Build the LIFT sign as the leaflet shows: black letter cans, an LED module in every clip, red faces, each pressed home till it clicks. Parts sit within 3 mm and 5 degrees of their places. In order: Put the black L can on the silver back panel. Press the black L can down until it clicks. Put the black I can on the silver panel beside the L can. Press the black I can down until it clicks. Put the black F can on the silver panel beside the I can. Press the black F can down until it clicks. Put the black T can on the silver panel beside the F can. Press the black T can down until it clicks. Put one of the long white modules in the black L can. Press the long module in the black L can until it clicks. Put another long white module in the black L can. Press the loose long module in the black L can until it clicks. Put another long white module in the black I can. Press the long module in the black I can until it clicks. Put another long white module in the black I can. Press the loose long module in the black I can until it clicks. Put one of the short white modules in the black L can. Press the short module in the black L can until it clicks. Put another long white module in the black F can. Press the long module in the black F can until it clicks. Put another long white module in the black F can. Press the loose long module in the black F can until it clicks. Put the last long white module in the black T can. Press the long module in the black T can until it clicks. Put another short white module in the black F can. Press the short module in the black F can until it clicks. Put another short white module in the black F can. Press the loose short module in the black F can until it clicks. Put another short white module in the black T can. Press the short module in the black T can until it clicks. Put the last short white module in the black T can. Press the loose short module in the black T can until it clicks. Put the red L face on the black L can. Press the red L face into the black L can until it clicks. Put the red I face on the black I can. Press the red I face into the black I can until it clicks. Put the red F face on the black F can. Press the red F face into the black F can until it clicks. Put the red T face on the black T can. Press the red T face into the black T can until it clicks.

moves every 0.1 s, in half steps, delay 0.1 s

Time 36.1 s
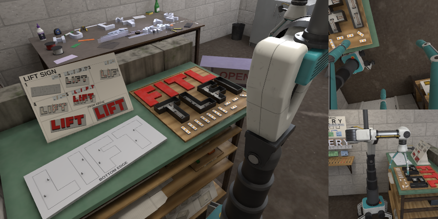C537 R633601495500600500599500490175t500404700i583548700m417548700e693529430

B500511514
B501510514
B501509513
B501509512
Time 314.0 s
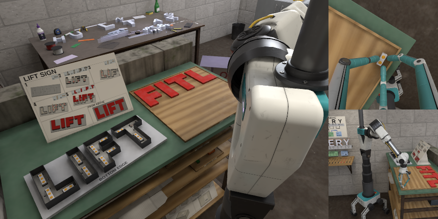C537 R606661488500600500557500418022t500483699i515509699m485509700e627521430

hold
Rt500503500i498499500m502498500
Rt500505500i496498500m504497500
Rm504497500
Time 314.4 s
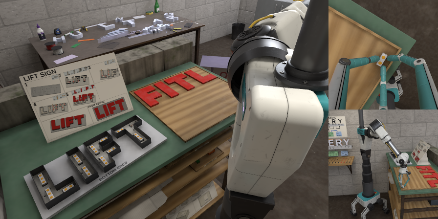C537 R606661488500600500557500418020t500484699i515508699m486508700e627521430

Rt500499500i496498500m505497500
Ri496497500
Rt500502499i499499499m502498499
Rt500508498i495497498m506496497
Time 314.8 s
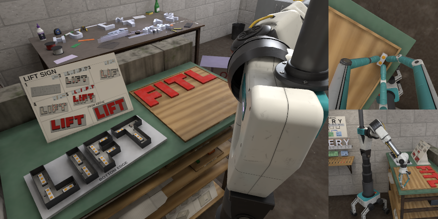C537 R606661488500600500557500418015t500483700i511507700m489506700e627521430

Rt500510497i493495496m508495496
Ri493495497
R496496497
R497492499t500506499i495496499m505495498
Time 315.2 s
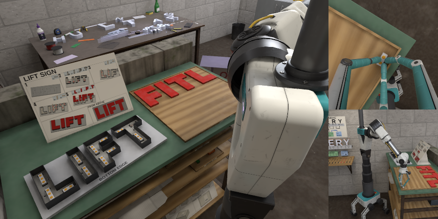C537 R606661488500600500557500418005t500489698i506505697m494505698e627521430

R497484499t500507498i495495498m506494497
R497476499
R496470497
R496472497
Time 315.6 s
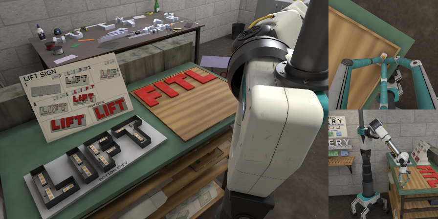C537 R606658488500600500557500418005t500489699i506505698m495505698e627519428

R496480497
hold
hold
hold
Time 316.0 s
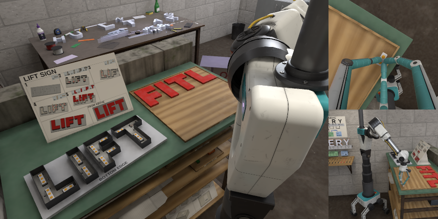C537 R606656488500600500557500418005t500489699i506505698m495505698e627518427

R497494499
R497488499
R494480496
R488474495
R478468491e496490500
